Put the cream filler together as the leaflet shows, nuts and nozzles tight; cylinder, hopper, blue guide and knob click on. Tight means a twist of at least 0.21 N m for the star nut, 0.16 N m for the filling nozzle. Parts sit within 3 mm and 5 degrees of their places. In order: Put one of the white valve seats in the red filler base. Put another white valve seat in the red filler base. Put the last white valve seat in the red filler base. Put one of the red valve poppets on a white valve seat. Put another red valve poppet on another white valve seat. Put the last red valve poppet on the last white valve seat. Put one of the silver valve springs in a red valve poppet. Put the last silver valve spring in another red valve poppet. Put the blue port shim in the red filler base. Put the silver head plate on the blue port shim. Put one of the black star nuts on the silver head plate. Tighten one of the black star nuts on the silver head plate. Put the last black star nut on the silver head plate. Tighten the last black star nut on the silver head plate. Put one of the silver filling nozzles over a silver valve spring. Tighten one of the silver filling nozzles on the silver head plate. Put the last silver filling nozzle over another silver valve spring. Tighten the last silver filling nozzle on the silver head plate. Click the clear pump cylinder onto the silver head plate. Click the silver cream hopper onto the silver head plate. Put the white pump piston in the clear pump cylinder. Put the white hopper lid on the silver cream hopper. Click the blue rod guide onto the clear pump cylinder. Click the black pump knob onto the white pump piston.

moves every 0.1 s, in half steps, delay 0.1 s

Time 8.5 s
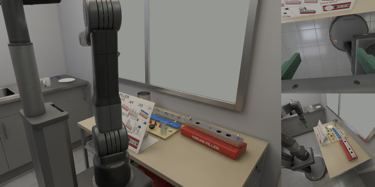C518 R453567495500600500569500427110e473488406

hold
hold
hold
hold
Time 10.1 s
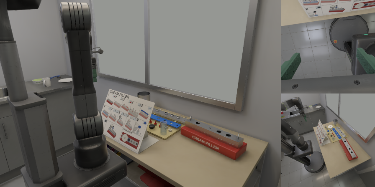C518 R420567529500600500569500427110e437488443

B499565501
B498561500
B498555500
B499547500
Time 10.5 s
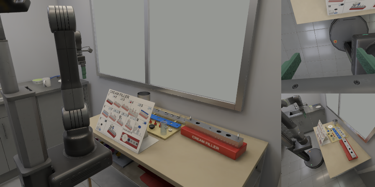C518 R401567548500600500569500427110e418488462

B499538501
B499528501
B500518500
hold
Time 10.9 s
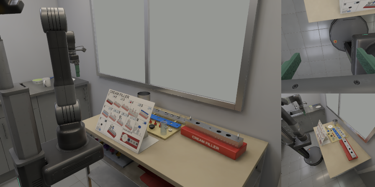C518 R390567559500600500569500427110e409488471

hold
hold
hold
hold
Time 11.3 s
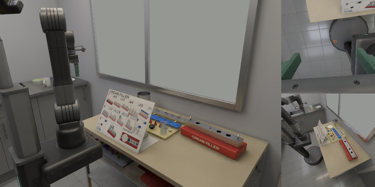C518 R390567559500600500569500427110e409488471

hold
hold
E498500
E481500
E452500
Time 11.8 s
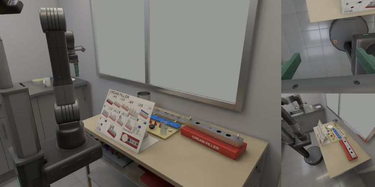C518 R390567559500600500569500427110e409488471

E418500
E394500
E386500
E400500
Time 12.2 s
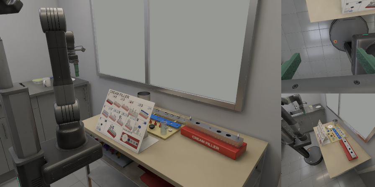C518 R390567559500600500569500427110e409488471

E430500
hold
hold
hold
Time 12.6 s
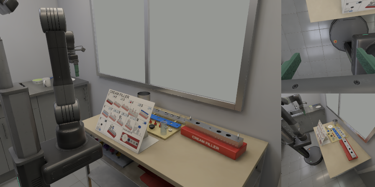C518 R390567559500600500569500427110e409488471

hold
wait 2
R518502504
R541506509
R571510518
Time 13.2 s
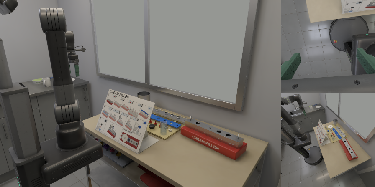C518 R392567560500600500569500427110e408487471

R595514524
R610516527500498500500
R612516527
R611516528
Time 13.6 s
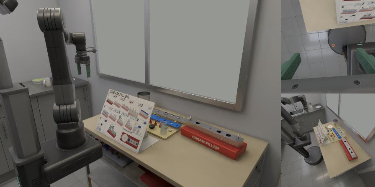C518 R412570565499600500569501428110e406487477

R611514528
R612514527
R612516527
R612516527500498497500
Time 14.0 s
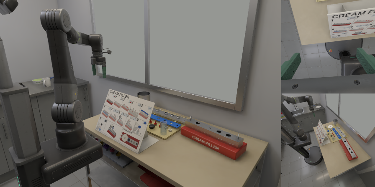C518 R436573571499600500569501428110e408488489

R611516528
R610516527
R610516527
R604520524501498499500
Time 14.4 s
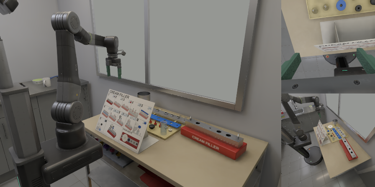C518 R459577577499600500570500429110e416490503

R593526522
R558530514
R524530506
R503516500
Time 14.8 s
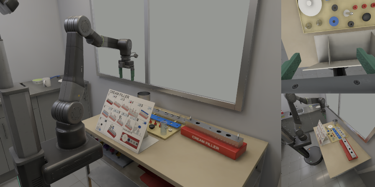C518 R476583581499600500571500429110e423494512

R500504497
hold
hold
hold
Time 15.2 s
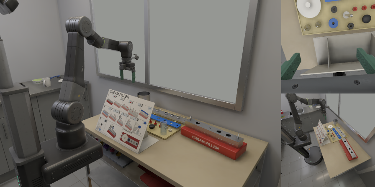C518 R476584581500600500571500429110e423494512

hold
R497498497
R496498496
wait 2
R500498497
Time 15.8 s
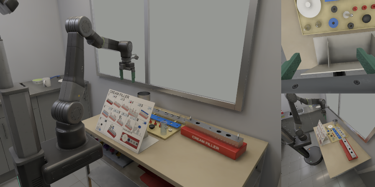C518 R476584581500600500571500429110e423494512

hold
R506504503500500500496
R517516511
R535534525501500499487
R553554540503500497500
R565566548503500497478
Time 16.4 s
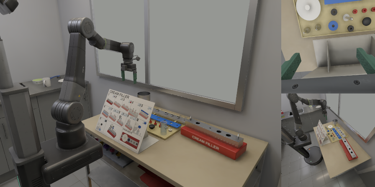C518 R481589585500600501571500429110e428498519

R571570551503500497500
R572570552504500496469
R572572552504500496500
R571572551504498496489
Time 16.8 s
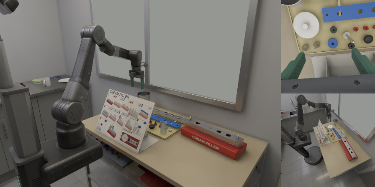C518 R496605596502600502571500429079e440509534

R571570551504498496500
R571570551504500496491
R571570553504500496500
R572570552504500496490
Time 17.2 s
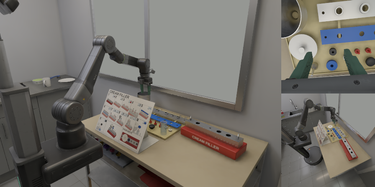C518 R511620607504600504571500430060e451524547

R572570552504500496500
R571570551504500496491
R571572551504500496500
R562576545506498497496
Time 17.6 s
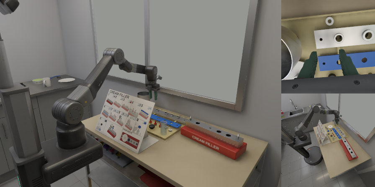C518 R527636619507600506571500430041e462545557

R548582534506498497500
R529574522
R513554510
R504528501
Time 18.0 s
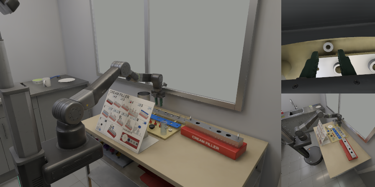C518 R536653625507599508572500430037e467562561

R501510499
hold
R499498499
hold
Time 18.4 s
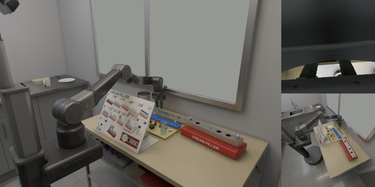C518 R536655625508599509572500430037e467563562

R499502499
R499512499
R499520499
R499522499
R499516499
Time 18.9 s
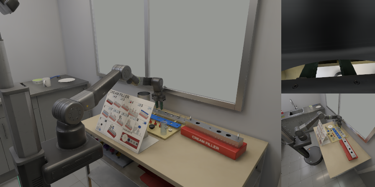C518 R536658626508599509572500430037e468565562

hold
hold
R497496497499500499463
hold
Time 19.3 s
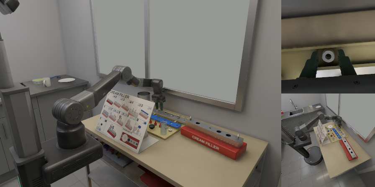C518 R536660626508599509572500430037e468566562

R499498499
hold
hold
hold
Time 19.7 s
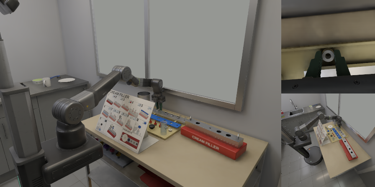C518 R536660626509599508572499430023e467566563

R500486497
R498472496
R493450490
R485438483
R480430478
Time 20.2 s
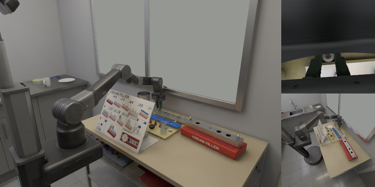C518 R535653625509599508572499430023e466558560

R478440474
R481462479
R488484486
hold
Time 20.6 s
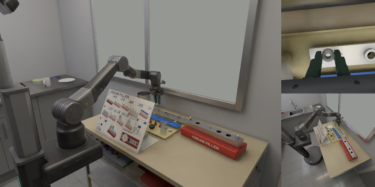C518 R531642620509599508572499430023e463548557

hold
hold
B500496500
B501486500
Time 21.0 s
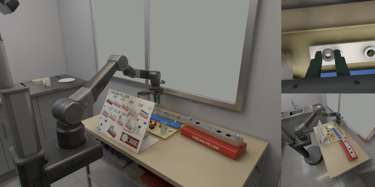C518 R531642620509599508572499430023e463548557

B502472500
B503459500
B503448500
B504442500
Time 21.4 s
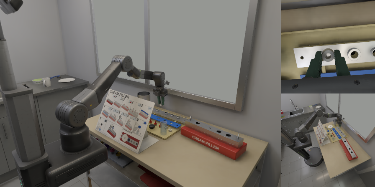C518 R543642609509599508572499430023e475548546

B504440500
B504443500
B503449500
B502459500
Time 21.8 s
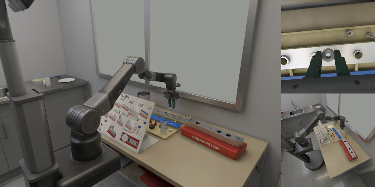C518 R561642592508599508572500430023e493548529

B502472500
B501487500
hold
hold
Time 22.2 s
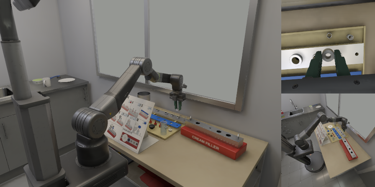C518 R566642587508599508572500430023e498548524

hold
hold
hold
hold
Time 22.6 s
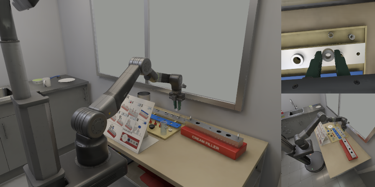C518 R566642587509599508572499430023e498548524

hold
R508496486
R521492473
R537486450500502500500
R549484431
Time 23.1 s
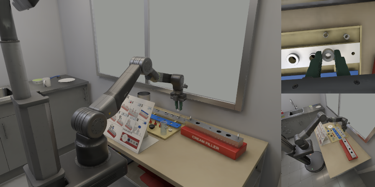C518 R570641582509599508571499430023e501546521

R554482417500504500500
R551480411
R544478407500502500500
R537480406500504500500
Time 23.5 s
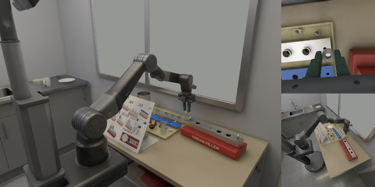C518 R581637564509599508570500429023e506540512

R532480403
R524480402500504500500
R516480399
R509482401
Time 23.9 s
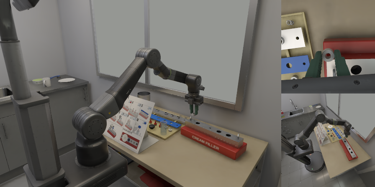C518 R587633543509599508568500427023e509531500

R503494409499502501500
R500506425
R496518455500502500500
R497522483
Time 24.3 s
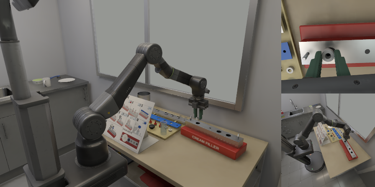C518 R588634527508599508567500426023e510526493

R497516497
hold
R497498500
hold
hold
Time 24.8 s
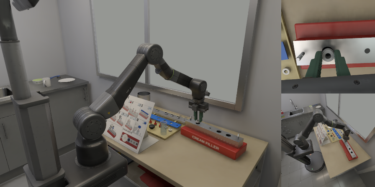C518 R588637527509599508567500426023e511527493

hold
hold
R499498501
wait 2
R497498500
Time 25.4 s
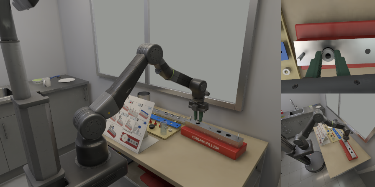C518 R588637527509599508567500426023e511527493

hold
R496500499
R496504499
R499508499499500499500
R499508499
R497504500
